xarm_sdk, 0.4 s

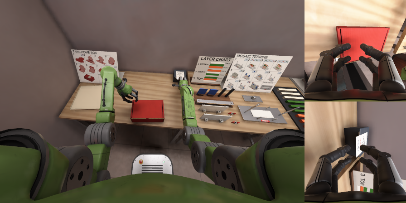R 758 -264 96, 87 -9 -49, 48 -5 87, 22, tips 19 -19 146, 18 19 147, -18 18 146, -18 -19 146. L 513 135 174, 0 -37 -93, 0 -93 37, 21, tips 19 19 147, 18 -19 147, -18 -19 147, -18 19 147. Base. Head 0 57. Camera 103 0 784, 54 0 -84, 0 -100 0
right.set_servo_cartesian([758.3, -263.7, 96.2, 119.0, 0.3, 84.0])
right.set_gripper_position(149)
right.move_thumb(18.6, -19.1, 146.5)
right.move_index(18.4, 19.0, 146.6)
right.move_middle(-18.4, 18.5, 146.4)
right.move_ring(-18.4, -18.6, 146.3)
left.set_servo_cartesian([512.6, 134.7, 173.7, 158.1, 0.0, 0.0])
left.set_gripper_position(143)
left.move_thumb(18.8, 18.7, 146.6)
left.move_index(18.4, -18.6, 146.7)
left.move_middle(-18.4, -19.1, 146.9)
left.move_ring(-18.4, 18.7, 146.7)
base.move(0.0, 0.0, 0.0)
head.move(0.1, 57.4)

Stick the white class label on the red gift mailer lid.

right.set_servo_cartesian([760.4, -262.8, 94.0, 119.1, 0.4, 84.0])
right.set_gripper_position(147)
right.move_thumb(18.6, -18.6, 146.6)
right.move_index(18.4, 19.2, 146.7)
right.move_middle(-18.4, 18.7, 146.5)
right.move_ring(-18.4, -18.8, 146.4)
left.set_servo_cartesian([513.8, 134.6, 173.1, 158.1, 0.1, 0.0])
left.set_gripper_position(147)
left.move_thumb(18.8, 18.9, 147.1)
left.move_index(18.4, -18.1, 146.6)
left.move_middle(-18.4, -18.3, 146.9)
left.move_ring(-18.4, 18.6, 146.7)
base.move(0.0, 0.1, 0.0)
